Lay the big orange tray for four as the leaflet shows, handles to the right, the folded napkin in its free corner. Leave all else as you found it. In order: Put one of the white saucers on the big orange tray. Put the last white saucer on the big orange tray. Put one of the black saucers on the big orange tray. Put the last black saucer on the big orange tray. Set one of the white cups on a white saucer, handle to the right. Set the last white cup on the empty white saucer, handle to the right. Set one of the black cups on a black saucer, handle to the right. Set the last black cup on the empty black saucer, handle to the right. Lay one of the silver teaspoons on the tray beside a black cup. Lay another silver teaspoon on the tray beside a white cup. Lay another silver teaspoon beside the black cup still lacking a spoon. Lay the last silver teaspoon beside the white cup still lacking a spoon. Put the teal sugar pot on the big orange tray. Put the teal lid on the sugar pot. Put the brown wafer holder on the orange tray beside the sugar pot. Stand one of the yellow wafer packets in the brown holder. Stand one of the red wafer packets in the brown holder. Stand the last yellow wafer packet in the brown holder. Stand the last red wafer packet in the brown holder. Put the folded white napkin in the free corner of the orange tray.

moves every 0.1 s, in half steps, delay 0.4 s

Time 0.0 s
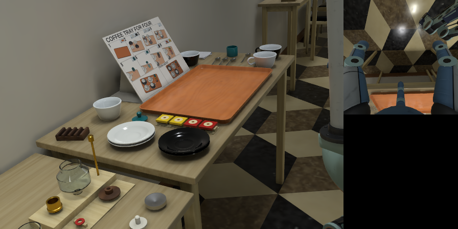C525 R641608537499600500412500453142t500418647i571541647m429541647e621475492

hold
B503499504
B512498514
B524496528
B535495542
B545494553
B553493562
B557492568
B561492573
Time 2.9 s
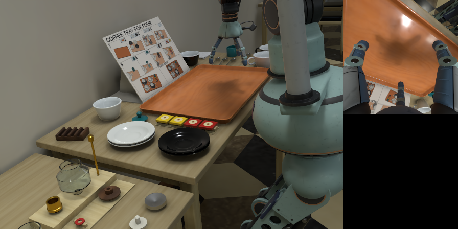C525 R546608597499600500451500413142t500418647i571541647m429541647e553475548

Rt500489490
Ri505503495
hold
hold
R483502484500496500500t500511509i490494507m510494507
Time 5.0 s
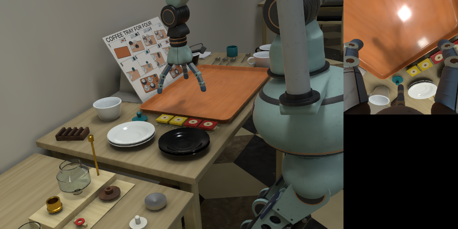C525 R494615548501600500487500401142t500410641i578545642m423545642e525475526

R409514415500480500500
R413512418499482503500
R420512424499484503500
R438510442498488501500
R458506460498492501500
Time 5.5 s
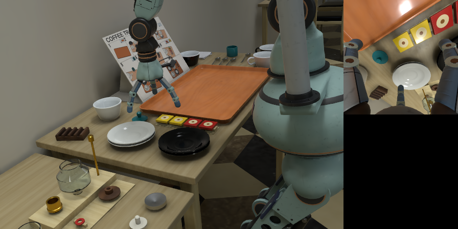C525 R469619524501600501504501400142t500409641i578545641m422545641e511482514

R480502481
R493500495498498501500
hold
R501500502
hold
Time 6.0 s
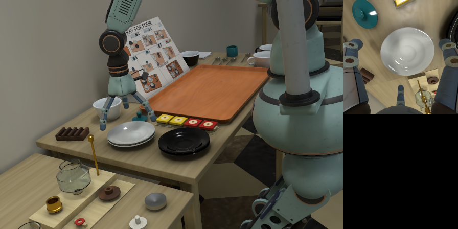C525 R450622506501600500517500402142t500409641i578545641m422545641e501490504

hold
R506500495500482500500
R513502489501464502500
R513516487503456501500
R514534488502456499500
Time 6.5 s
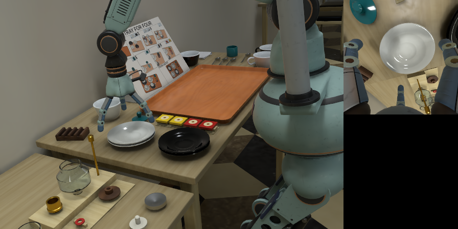C525 R449622505500600500518499402142t500409641i578545641m422545641e501490504

R509542491500472500500
R503542496500490500500
R502536499
R500526500
R500512500
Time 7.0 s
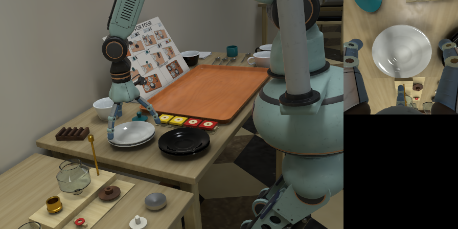C525 R452627502500600501549501413142t500409641i578545641m422545641e500491502

hold
hold
hold
hold
Rt500505504i497498503m503498503
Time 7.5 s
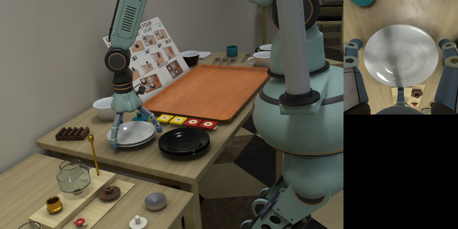C525 R452633502500600501551501414142t500409641i578545641m422545641e496496502

hold
Rt500505503i496498503m504498503
Rt500504502i494497503m505497503
Ri494497503m502499501
Rt500499499i498499501m502498501
Rt500504501i492495504m509495504
R500502500t500510503i485491506m517490507
Rt500514504i481489506m521488507
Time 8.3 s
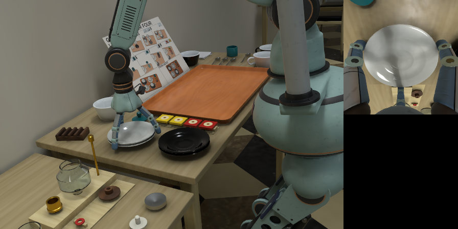C525 R452633502500600501551501414142t500415645i574543645m425544644e496496502

hold
R501490502t500513504m519490506
R502470504500502500500
R514456520500514500500
R536452547500532500500
R554462569500546500500
R563480583500554500500
R565492591500558500500
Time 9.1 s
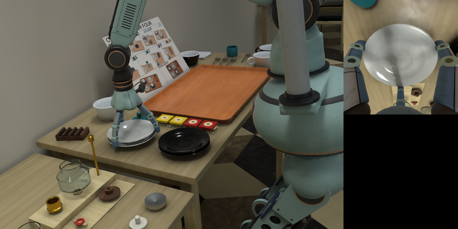C525 R452631502500600500550501414142t500416645i572541646m427541645e498494503

R563498596500560500500t500514505m517489506
R563502596500560500500
R560504595500560500500
R554504596500560500500
R553504599501560497500t500514504i484490506
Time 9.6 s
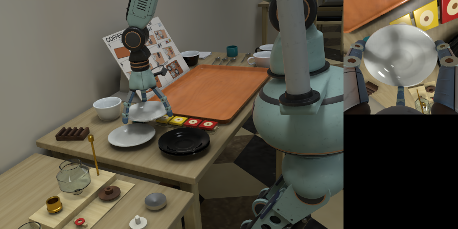C525 R467623521499600500509500400142t500416645i572541646m428542645e508485513

R552504601501558497500
R550504600502558499500
R546504602502560499500
R543504606502560499500
R541504607502560499500i484489505
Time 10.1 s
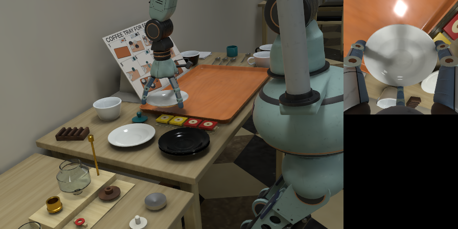C525 R483624548499600500453499412142t500416645i572541646m427541645e515484528

R539504606502560499500
R537506607502560499500
R533506607502558499500
R529508604502558499500
R525514597502554499500
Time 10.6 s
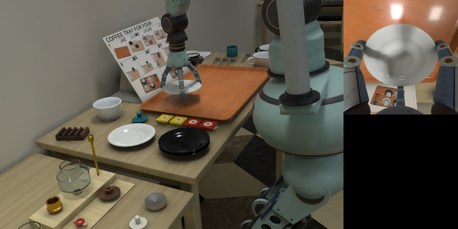C525 R494625574500600500416500446142t500416645i572541646m427541645e523488544

R519522575502540499500
R512528543502522499500
R504524518503510501500t500514504m515491505
R500510504
R500500500500500500500
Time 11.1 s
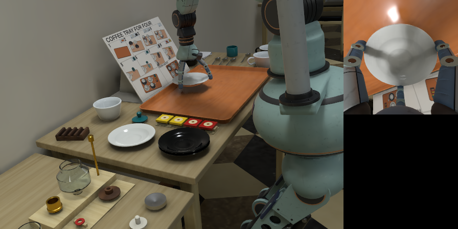C525 R504628605501600500400501505142t500417645i572540646m428540646e529498558

hold
hold
hold
R501500497
R504500496
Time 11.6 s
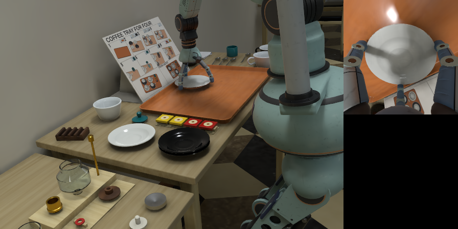C525 R506633611501600500401501516142t500417646i572540646m428540646e530503563

R508500494
R510500493
R509500491
R507500492
R503504496
R500508500
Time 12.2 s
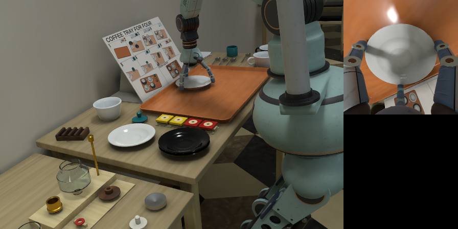C525 R507633610501600500401501516142t500417646i572540646m428540646e530503563

R500498500t500514504i485490505m514491504
hold
hold
hold
hold
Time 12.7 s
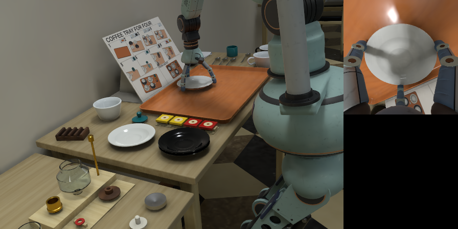C525 R508633609501600500401501516142t500417645i572540646m428540646e530502562

hold
R500500500t500510503i490493504m509494504
Rt500503501i497498501m503498501
Rt500499500i501501500m499501500
Rt500497499i503502499m497501499
Rt500495498i504502498m496502498
Rt500491495i507504495m493505495
Rt500494496i505504496m495504496
Rt500497498
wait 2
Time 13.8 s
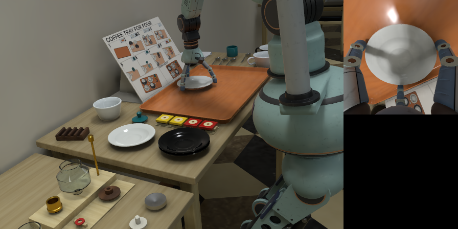C525 R508633609501600500401501516142t500414644i574542645m425542645e530502562

R500496500t500501500m501500500
R500476500i499500501m501500501
R496460493500498500500
R484460468500490500500
R468470440500480500500
R453480414500472500500
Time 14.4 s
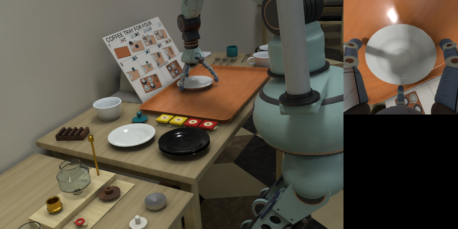C525 R508633609501600500401501516142t500408641i579546641m421546641e530502562

R446490400498468501500
R442494392498464501500
R442498391498464501500
R444498391498464501500
R443498390498464501500
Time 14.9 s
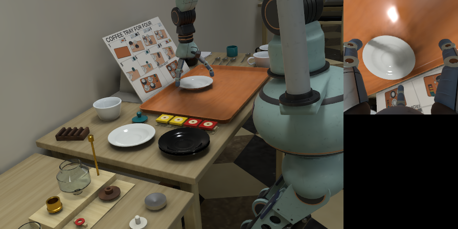C525 R502624597500600501400500503142t500409641i579546642m421546642e528492553

R441498389500464500500
R442498392500464500500
R442498392498464501500
R444500391497464499500
R442498392498464501500
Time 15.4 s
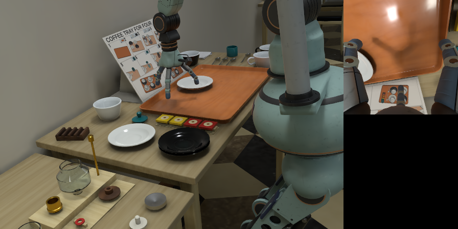C525 R486623567500600500405500469142t500409641i578546642m421546642e519486537

R442498391498466501500
R443498390498466501500
R445500393498464501500
R446498400498466501500
R449498407498470501500
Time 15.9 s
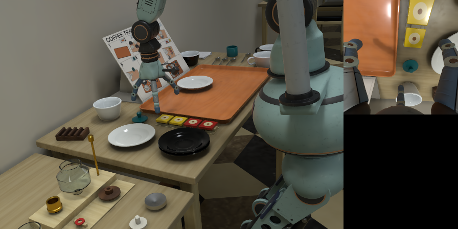C525 R472623540501600501419501441142t500409641i578546642m421546642e510485521

R463500429498478501500
R477500453498484501500
R489500478
R497500495
hold
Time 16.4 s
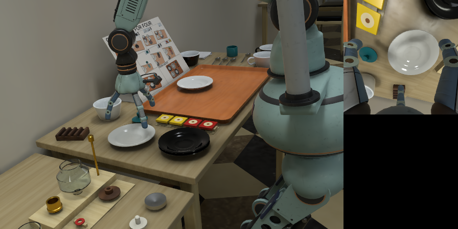C525 R455622509500600500445500417142t500409641i578546642m421546642e503488506

hold
hold
R503512501
R503526501
R502538499502500499500
R502544499
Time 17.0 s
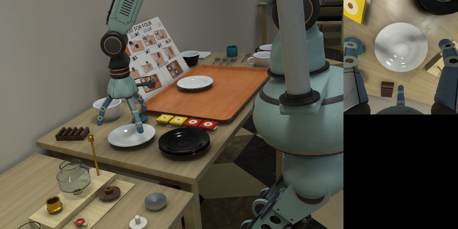C525 R452622502500600500451499413142t500409641i578546642m421546642e502489502

R502540499
R500530500
R500522500
R502516499
R502510499
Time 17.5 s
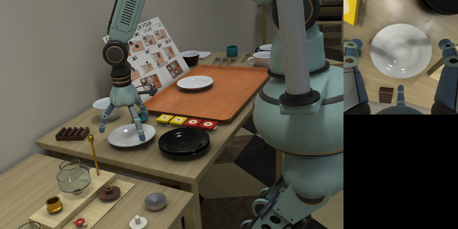C525 R452630502500600500451500413142t500409641i578546642m421546642e498494502

hold
R500500500
hold
hold
Rt500504503i495496504m505497504
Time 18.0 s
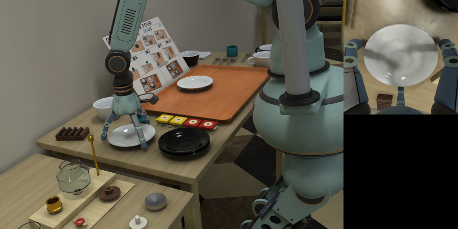C525 R452636502500600500451500413142t500409641i578546642m421546642e495498503

hold
Ri494496504m506496504
Rt500503502i493496502m507495502
Rt500503502i497499501m503498501
Rt500504502i499500501
Rt500504501i493497503m507497503
Rt500508502i485491506m515492506
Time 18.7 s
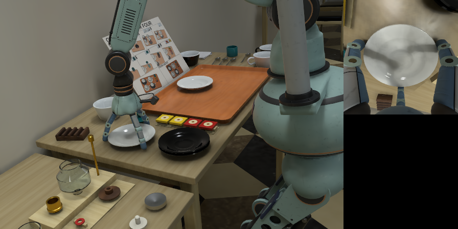C525 R452636502500600500451500413142t500413643i575543645m425544645e495498503

Rt500512504i478487507m522487507
Rm521488507
R501488502t500512504i480490506m520490506
R501468502t500513504
R517446512i482490505
R545434527500502500500
R573444544500506500500
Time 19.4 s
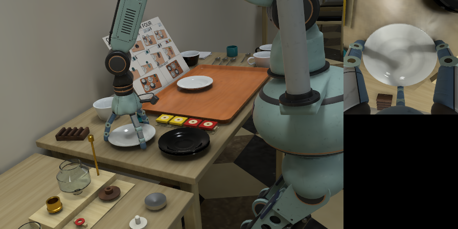C525 R452635502500600500451500413142t500414644i572540646m428540646e495498503

R593468557500508500500
R603488563500508500500
R605502564499508498500i482490506m518489506
R607510563501508497500
R604510562502508499500
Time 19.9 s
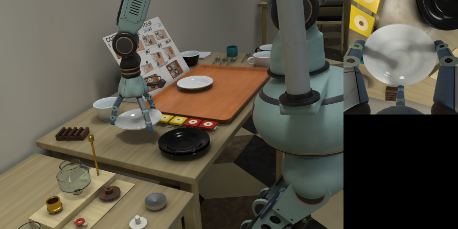C525 R462623508500600500449500414142t500415644i571540646m429541646e505485506

R604510562500508500500
R605512564499508498500
R587512555501506497500
R554510533501504497500
R532508520
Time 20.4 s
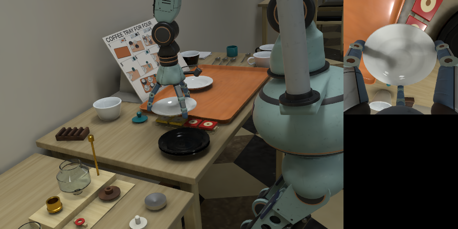C525 R491623525499600500442500418142t500415644i571541646m428541646e516478517

R524506517500502500500
R526506516
R528506515500502500500
R529508517
R523510515500502500500
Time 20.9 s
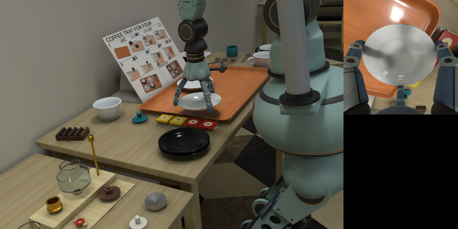C525 R510626537500600500439500421142t500415644i571541646m428541646e522478528

R516514510
R509514505498500501500
Rt500514505i483489506m518489506
hold
hold
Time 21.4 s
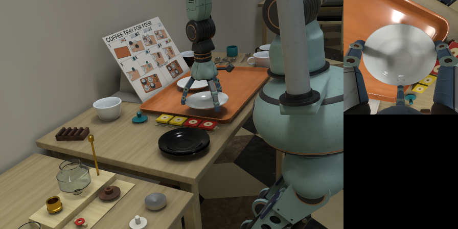C525 R517628541501600501437501422142t500415644i571541646m428541646e523480533

hold
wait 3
Re511500495
R500498500
hold
Re513498489
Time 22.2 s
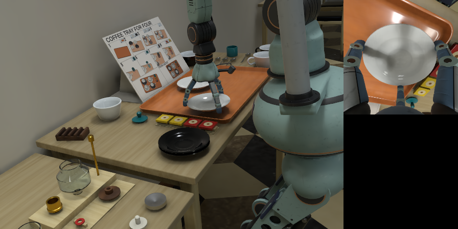C525 R518630542502600500437502422142t500414644i571540646m428541646e523481534

hold
Re514504488
hold
Re513504487
Ri484489505e517502485
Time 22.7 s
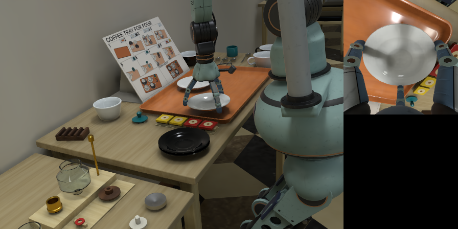C525 R518629542500600500437500422142t500414644i571540646m428541646e525481533

Re517504485
Re515502486
Re516502488
Re515504486
Re515504486
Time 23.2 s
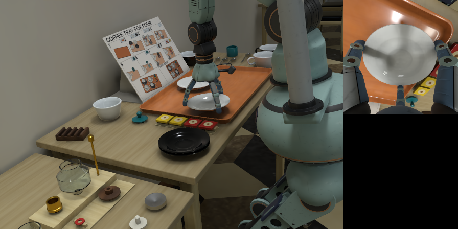C525 R517630542501600500437500422142t500414644i571540646m428541646e528482530

Re516504488
Re516504488
Re516504488
R501498502i484490505m517488505e516504488
Re514504488
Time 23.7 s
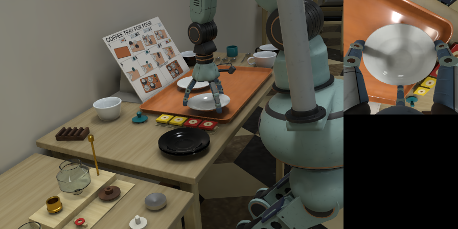C525 R518630542501600500437500422142t500414644i571540646m428540646e532483526

Re513506487
Re513506487
Re512506488
Re511504490
Re511506490
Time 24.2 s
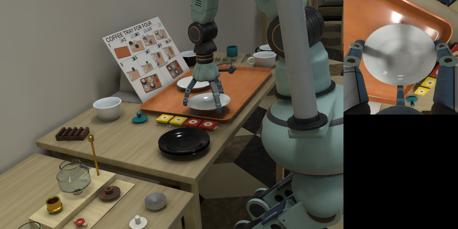C525 R518630542500600500437500422142t500414644i571540646m428540646e536485523

hold
Re511506490
hold
Re509506491
hold
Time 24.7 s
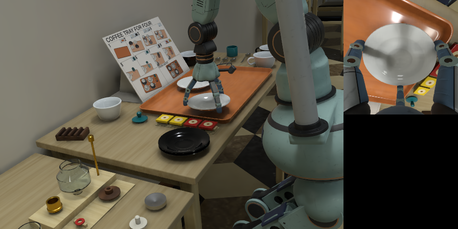C525 R518630542500600500437500422142t500414644i571540646m428539646e539486520

R500500500e507504492
Re506504495
hold
hold
hold
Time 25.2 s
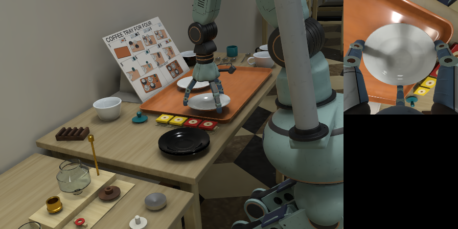C525 R518630542500600500437500422142t500414644i571540646m428539646e542488518

Rt500516505i485489505m517490506e504504496
hold
hold
hold
hold
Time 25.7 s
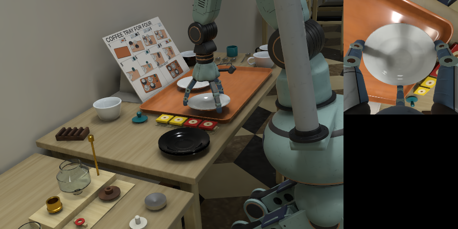C525 R518630542500600500437500422142t500414644i571540646m428539646e542488517

R502502499
R506504499
R509504500502502499500
R506506499
R502510499
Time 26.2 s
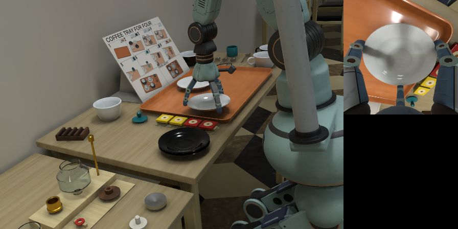C525 R518630542500600500437500422142t500414644i572540646m428540646e543489517

R500512500
R500510500
R500508500
R500510500
R500510500
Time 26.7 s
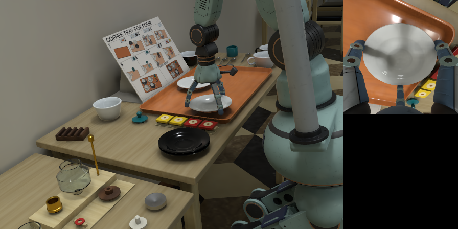C525 R519631542501600500436501423142t500414644i572539646m428540646e542489518

R500510500
R500498500
hold
hold
hold
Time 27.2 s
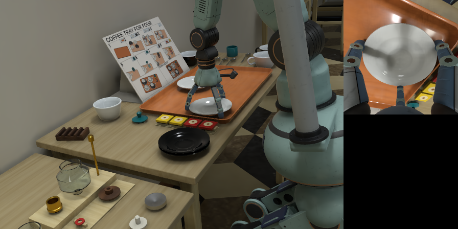C525 R519635542501600501436501423142t500414644i572539646m428540646e540491520

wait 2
Rt500509503i491495503m509494503
Rt500501500i499499500m501499500
Rt500498499i502501499m498501499
Rt500496498i503502498m497502498
Rt500492496i507505496m493504496
Rt500494497i506505496m493505496
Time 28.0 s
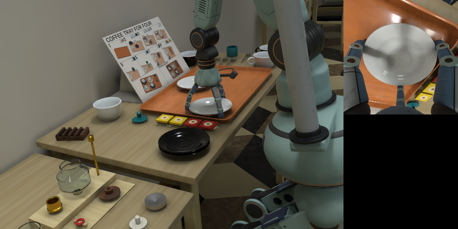C525 R519634542501600501436501423142t500414644i572540646m428540646e540491520

Rt500498498i504503497m496503497
Rt500502500
Rt500502501i500501500
hold
R500490500
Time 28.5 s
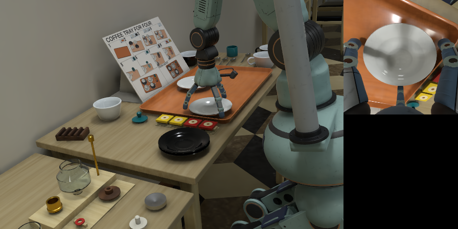C525 R519634542501600501436501423142t500407641i578544642m422544642e540491520

R500470500i499500500
R496458487500494500500
R483462457500482500500
R469470428500470500500
R459478404498460501500
R455484391498456501500
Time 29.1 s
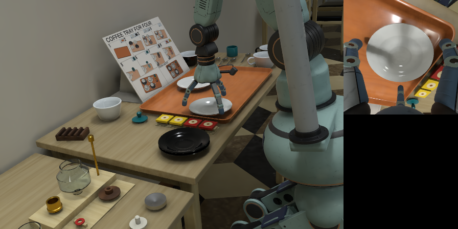C525 R519630542501600501437501423142t500409641i579546641m421545641e542489517

R454488384498454501500
R453490383497454499500
R451490383497452499500
R455492386496454502500
R457494390496456502500
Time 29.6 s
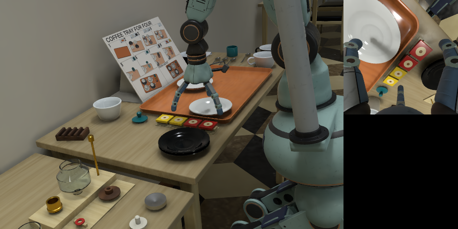C525 R509623518500600501466501406142t500409641i579546641m421545641e548484506

R462494405497462499500
R472496429497472499500
R483498457496482502500
R493500481
R498500496
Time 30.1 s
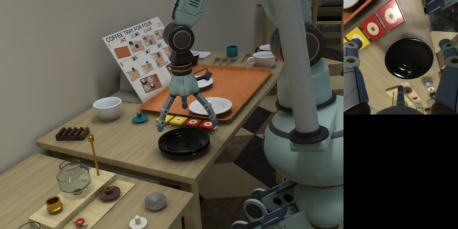C525 R497620488500600501508501400142t500409641i579546641m421545641e543485499

hold
hold
hold
R501514502
R502528504
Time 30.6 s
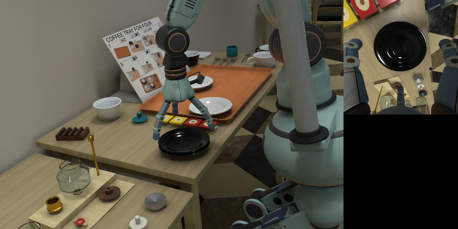C525 R494620480500600500519500402142t500409641i579546641m421545641e540486496

R504540504
R504546504
R501542502
R500534500
R502524499
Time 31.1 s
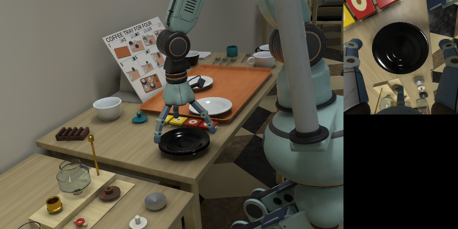C525 R494624481500600500518500402142t500409641i579546641m421545641e538487496

R503518501
R500510500
hold
R500500500
hold
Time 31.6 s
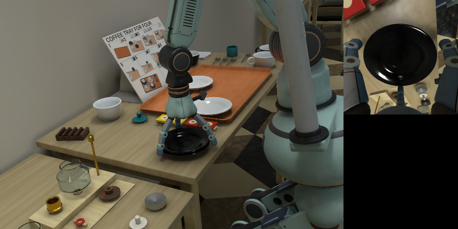C525 R495633481500600500518500402142t500409641i579546641m421545641e529492494

hold
Rt500505503i497498503m504498503
hold
Rt500505503i496497503m504498503
Rt500503502i494496504m505498503
Rt500503502i494496503m505498503
Rt500503501i495497502m505497502
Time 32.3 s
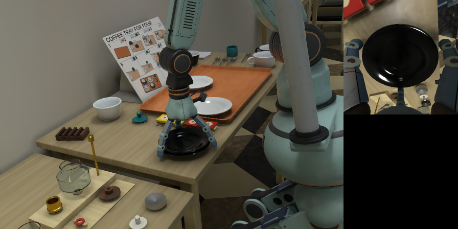C525 R495634481500600500518500402142t500411643i578545642m422544642e528493494

Rt500501500i496498502
Rt500506502i489494504m511494504
Rt500512504i482490506m517490506
Rt500514504i480489506m519489506
R500496500i482490506
R502478504500502500500
R506458513500508500500i482489506
R518450540500530500500
